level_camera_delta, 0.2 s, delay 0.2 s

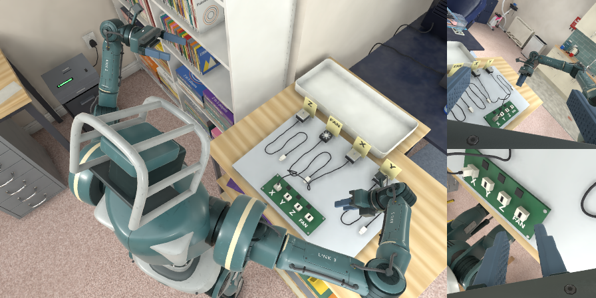R 316 1086 369, -57 81 16, 81 58 -8, 30. L -206 715 754, 93 12 -34, -27 -37 -89, 110. Base. Camera 1236, -7 87 48, 100 8 0

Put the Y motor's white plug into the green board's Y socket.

R557505490469517494500 L500500500
